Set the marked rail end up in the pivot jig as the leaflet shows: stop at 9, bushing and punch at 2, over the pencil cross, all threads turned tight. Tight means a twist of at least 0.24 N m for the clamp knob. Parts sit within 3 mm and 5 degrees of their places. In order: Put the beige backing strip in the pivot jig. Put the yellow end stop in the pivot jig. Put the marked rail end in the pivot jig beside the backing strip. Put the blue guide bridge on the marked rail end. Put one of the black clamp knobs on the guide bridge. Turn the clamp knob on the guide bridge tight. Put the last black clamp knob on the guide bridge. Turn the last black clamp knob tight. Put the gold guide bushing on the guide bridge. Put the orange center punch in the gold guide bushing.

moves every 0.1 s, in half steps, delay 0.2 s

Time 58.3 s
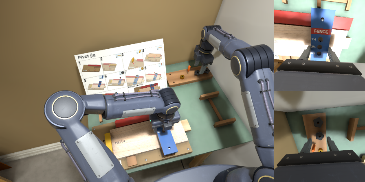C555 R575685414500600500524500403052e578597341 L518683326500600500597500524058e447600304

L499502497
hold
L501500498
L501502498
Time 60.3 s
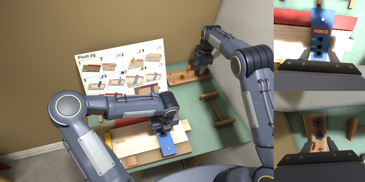C555 R575685414500600500524500403052e578597341 L518688326500600500597500524058e447602306

L501500498
L501502498
L499502497
L499502497
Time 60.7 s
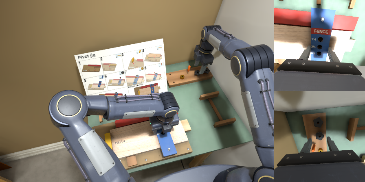C555 R575685414500600500524500403052e578597341 L518689327500600500597500524058e448603306

hold
L501500498
L501502498
L500502500
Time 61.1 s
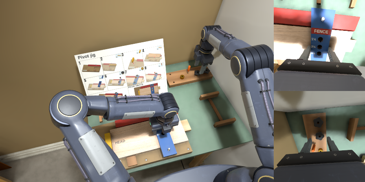C555 R575685414500600500524500403052e578597341 L518690326500600500597500524058e448603306

L498502499
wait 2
L499500497
hold
L497500498
hold
L500500500
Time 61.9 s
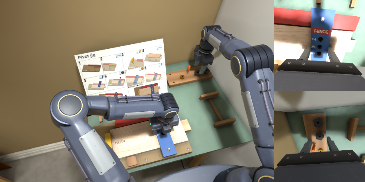C555 R575685414500600500524500403052e578597341 L518690327500600500597500523058e448603307

hold
L502502501
L504500500
L505500499
L505500499
hold
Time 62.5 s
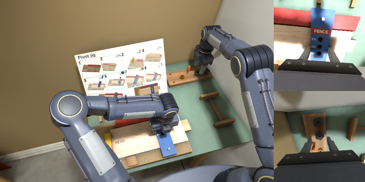C555 R575685414500600500524500403052e578597341 L518690327500600500597500524058e448603307

L501500494
hold
L500500496
L498500496
L495500497
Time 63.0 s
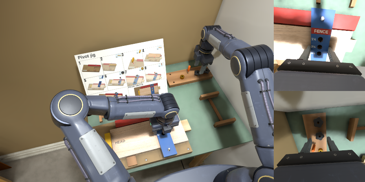C555 R575685414500600500524500403052e578597341 L518690326500600500597500523058e448603307

L496500500
L496500500
L496500502
L497500505
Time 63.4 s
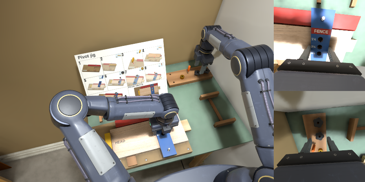C555 R575685414500600500524500403052e578597341 L518690326500600500597500523058e448603306

L497500505
L499500506
hold
L500500507
